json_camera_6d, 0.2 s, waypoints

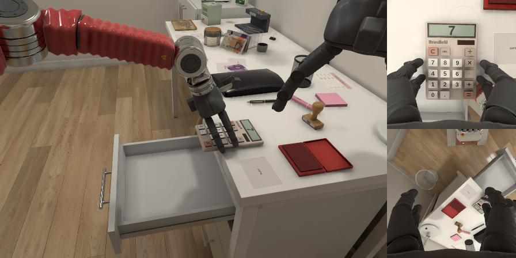R 194 -21 343, -1 80 60, -83 -34 43, 126, tips 18 -74 147, 18 74 147, -18 74 147, -18 -74 147. L 77 6 702, 37 69 62, 20 59 -78, 110, tips 18 63 146, 18 -63 147, -18 -63 146, -18 63 146. Camera 1191, 1 -80 -60
{"right": {"position": [0.194, -0.021, 0.343], "rotation": [-0.551, 0.498, -0.670, -0.834, -0.340, 0.434], "gripper": 0.126, "thumb": [0.018, -0.074, 0.147], "index": [0.018, 0.074, 0.147], "middle": [-0.018, 0.074, 0.147], "ring": [-0.018, -0.074, 0.147]}, "left": {"position": [0.077, 0.006, 0.702], "rotation": [0.909, -0.408, -0.083, 0.196, 0.595, -0.780], "gripper": 0.110, "thumb": [0.018, 0.063, 0.146], "index": [0.018, -0.063, 0.147], "middle": [-0.018, -0.063, 0.146], "ring": [-0.018, 0.063, 0.146]}}

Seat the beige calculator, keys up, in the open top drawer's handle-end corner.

{"right": {"position": [0.194, -0.021, 0.343], "rotation": [-0.551, 0.499, -0.669, -0.835, -0.339, 0.434], "gripper": 0.126, "thumb": [0.018, -0.074, 0.147], "index": [0.018, 0.074, 0.147], "middle": [-0.018, 0.074, 0.147], "ring": [-0.018, -0.074, 0.147]}, "left": {"position": [0.078, 0.006, 0.702], "rotation": [0.910, -0.407, -0.082, 0.195, 0.594, -0.781], "gripper": 0.121, "thumb": [0.018, 0.068, 0.146], "index": [0.018, -0.068, 0.146], "middle": [-0.018, -0.068, 0.147], "ring": [-0.018, 0.067, 0.147]}}
